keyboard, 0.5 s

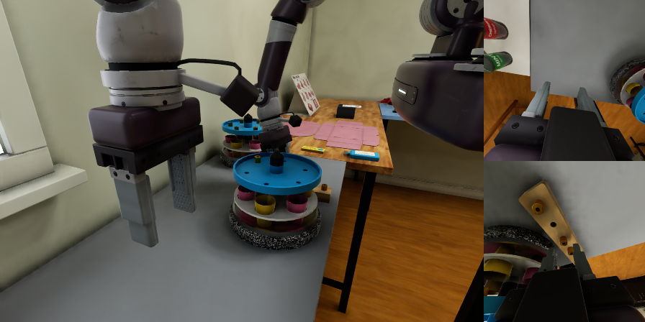R 121 301 666, 26 94 -22, 64 0 77, 34. L -85 158 232, 0 100 0, 43 0 90, 55. Base. Camera 370, 0 38 93, 100 1 0

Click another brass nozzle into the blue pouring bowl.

R> f20 x8
